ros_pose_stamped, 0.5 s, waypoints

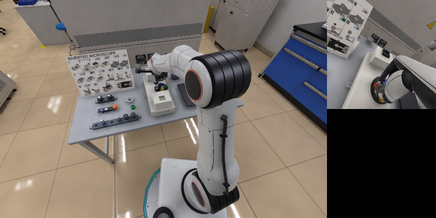R 680 268 830, 0 -1 -100, 100 8 0, 9, tips 21 44 177, 22 88 178, 9 62 104, -14 58 93, -30 56 83. Base. Camera 15 164 1434, 59 5 -80, 9 -100 0
pose: {position: {x: 0.6805, y: 0.2676, z: 0.8304}, orientation: {x: 0.678, y: 0.735, z: -0.002, w: 0.005}}
gripper: {position: 0.0095}
thumb: {thumb_x: 0.0213, thumb_y: 0.0443, thumb_z: 0.1765}
index: {index_x: 0.0220, index_y: 0.0879, index_z: 0.1781}
middle: {middle_x: 0.0088, middle_y: 0.0623, middle_z: 0.1044}
ring: {ring_x: -0.0141, ring_y: 0.0578, ring_z: 0.0931}
little: {little_x: -0.0304, little_y: 0.0563, little_z: 0.0835}
base: {forward: 0.0000, left: 0.0000, turn_left: 0.000}

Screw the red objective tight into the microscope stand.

gripper: {position: 0.0000}
thumb: {thumb_x: 0.0234, thumb_y: 0.0626, thumb_z: 0.1717}
index: {index_x: 0.0250, index_y: 0.0693, index_z: 0.1724}
middle: {middle_x: 0.0088, middle_y: 0.0615, middle_z: 0.0993}
ring: {ring_x: -0.0138, ring_y: 0.0573, ring_z: 0.0887}
little: {little_x: -0.0291, little_y: 0.0561, little_z: 0.0794}
